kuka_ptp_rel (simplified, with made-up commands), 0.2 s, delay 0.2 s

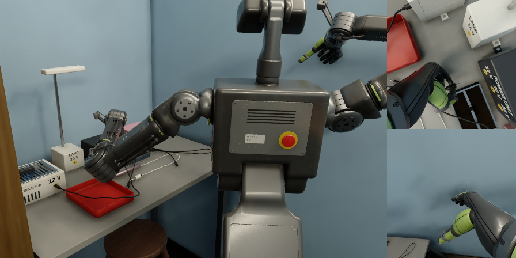R joints 28 131 31 141 -75 65 -49, 323 -207 497, 60 44 -67, 64 -77 7, 96, tips 15 -12 123, 21 106 124, 4 106 125, -13 107 122, -28 104 102. L joints -7 51 18 100 42 -93 151, 396 543 41, 68 -10 -73, 62 -45 64, 1, tips 18 -34 107, 19 -53 110, 7 -45 62, -10 -43 55, -22 -42 50. Torso joints 426. Base. Camera -836 171 624, 94 3 -33, 4 -100 2

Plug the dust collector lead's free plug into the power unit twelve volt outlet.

L: PTP_REL {A1 1.63, A2 0.37, A3 -0.93, A4 -2.53, A5 0.05, A6 0.86, A7 -1.22}
L: GRIP(0.0)
